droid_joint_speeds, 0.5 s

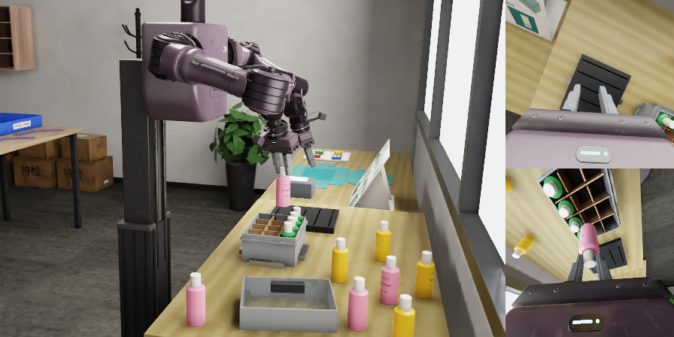R joints 77 24 -92 124 -72 -23 113, 326 42 249, 12 32 -94, -94 34 -1, 23. L joints 96 93 -121 130 -57 -31 -42, 368 364 208, 32 10 -94, 33 -95 1, 35. Torso joints 930. Base. Camera 621 -1544 624, -23 95 -23, 97 24 2

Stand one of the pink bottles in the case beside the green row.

[-0.14, -0.20, -0.14, -0.23, 0.17, -0.16, -0.13, 0.84, 0.00, 0.00, 0.00, 0.01, -0.01, 0.00, 0.01, 0.68, -0.002, 0.000, 0.000, 0.000]
